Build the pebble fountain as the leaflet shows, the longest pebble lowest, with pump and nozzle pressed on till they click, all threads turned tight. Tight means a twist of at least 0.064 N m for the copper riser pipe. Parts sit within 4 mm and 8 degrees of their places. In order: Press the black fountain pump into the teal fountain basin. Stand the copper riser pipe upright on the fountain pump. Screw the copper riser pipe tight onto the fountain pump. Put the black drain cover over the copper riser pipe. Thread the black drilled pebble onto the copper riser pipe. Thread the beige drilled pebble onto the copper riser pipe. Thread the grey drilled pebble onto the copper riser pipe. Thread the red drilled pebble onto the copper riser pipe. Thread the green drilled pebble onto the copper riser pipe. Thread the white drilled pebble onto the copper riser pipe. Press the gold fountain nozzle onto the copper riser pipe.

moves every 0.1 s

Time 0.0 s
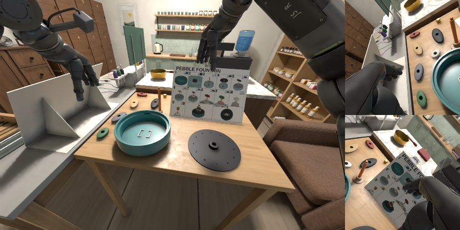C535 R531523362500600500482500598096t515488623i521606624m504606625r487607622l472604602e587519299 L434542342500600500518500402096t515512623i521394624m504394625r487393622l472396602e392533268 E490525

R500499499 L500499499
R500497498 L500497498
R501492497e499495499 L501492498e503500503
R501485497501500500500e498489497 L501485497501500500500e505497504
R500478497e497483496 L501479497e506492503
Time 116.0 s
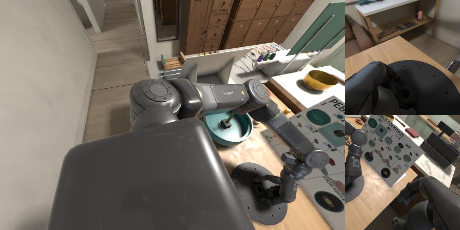C556 R609580187492599512582500557031t515524624i524569625m506570625r490540566l478540560e549552105 L595650254453588500500500600033t515487625i515422626m507457574r490460566l479461560e564577320 E575556

Lt500497500i500505500
Lt500496500i500506500
Lt500496500i500506500
Lt500496500i500506500
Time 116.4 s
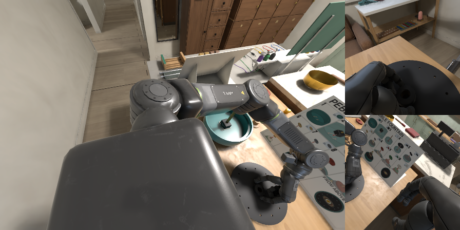C556 R609580187492599512582500557031t515524624i524569625m506570625r490540566l478540560e549552105 L595650254453588500500500600027t515484625i515427626m507457574r490460566l479461560e564577320 E575556

Lt500495500i500500499
Lt500495500
Lt500496499i501507499
Lt500488497i501516497m500500498r500499498l500499498
Lt501481495i503523495m500500497r500500497l501500497
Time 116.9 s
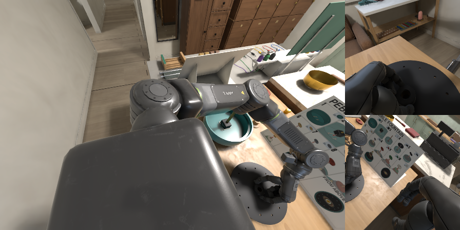C556 R609580187492599512582500557031t515524624i524569625m506570625r490540566l478540560e549552105 L595650254453588500500500600022t515481624i515429625m507457574r490460566l479461559e564577320 E575556

L499493501t502478495i503523494m500500497r500500497l501500497
L499483502t502477495m500500497r500500497l501500497
L498468507500496499500m500500497r500500497
L497454514500488499500m500500497r500500497l500500498e491470536
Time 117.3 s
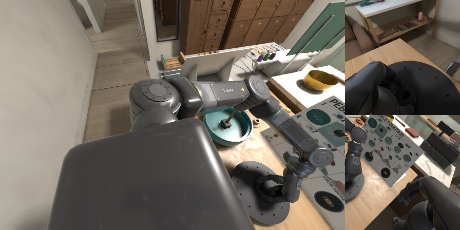C556 R608580187492599512582500557031t515524624i524569625m506570625r490540566l478540560e548552105 L595644255453588500498500600022t515480624i515431626m507457570r490460562l479461555e563574323 E575556

L495446521499481500500m500500497r500500497l500500498e482463548
L494445526499477500500
L492447530500476501500m500500497r500499497l500499498
L492448531500476501500
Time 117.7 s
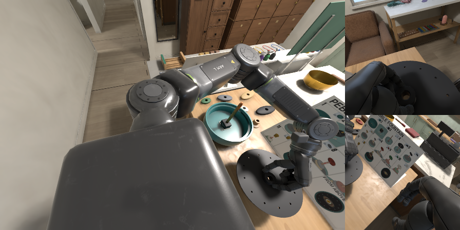C556 R608579187492599512582500557031t515524624i524569625m506570625r490540566l478540560e549552105 L594625263455589487473500596022t515480624i515431626m507457567r490460559l479460553e553559343 E575556

Re498500500 L492450533500476500500e460466541
L492452536500476500500t503477494m500499498r500499499l500499499e454466538
L490454540500476500500e450468534
L489457542499477501500e446476531
